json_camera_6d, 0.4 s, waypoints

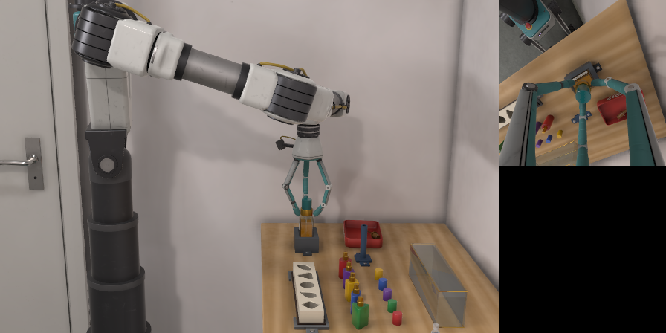R 151 116 1795, 0 96 26, 88 -13 46, 39, tips 0 -26 199, 22 13 199, -23 13 199. Base. Camera 684, 0 -97 -26
{"arm": {"position": [0.151, 0.116, 1.795], "rotation": [-0.479, -0.230, 0.847, 0.878, -0.128, 0.462], "gripper": 0.039, "thumb": [0.000, -0.026, 0.199], "index": [0.022, 0.013, 0.199], "middle": [-0.023, 0.013, 0.199]}, "base": [0.000, 0.000, 0.000]}

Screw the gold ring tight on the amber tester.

{"arm": {"position": [0.151, 0.116, 1.795], "rotation": [-0.644, -0.202, 0.738, 0.765, -0.171, 0.621], "gripper": 0.039, "thumb": [0.000, -0.026, 0.199], "index": [0.023, 0.013, 0.199], "middle": [-0.023, 0.013, 0.199]}, "base": [0.000, 0.000, 0.000]}
